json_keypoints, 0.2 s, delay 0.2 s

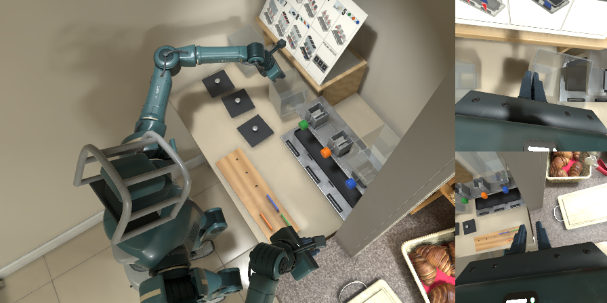R 420 -216 443, 56 14 -82, 25 -97 1, 20. L 582 475 190, 49 6 -87, 12 -99 0, 3. Base. Camera 273 -358 1392, 2 43 -90, 96 -26 -11
{"right": {"points": [353.3, -231.9, 541.0, 415.0, -196.1, 442.4, 425.2, -235.0, 442.9]}, "left": {"points": [523.0, 468.0, 294.0, 583.3, 464.0, 189.7, 580.6, 486.7, 189.8]}, "base": [0.0, 0.0, 0.000]}

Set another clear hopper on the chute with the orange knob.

{"right": {"points": [353.1, -231.8, 540.9, 414.8, -196.1, 442.4, 425.1, -235.0, 442.9]}, "left": {"points": [522.9, 468.0, 295.9, 583.3, 463.9, 191.7, 580.6, 487.0, 191.8]}}
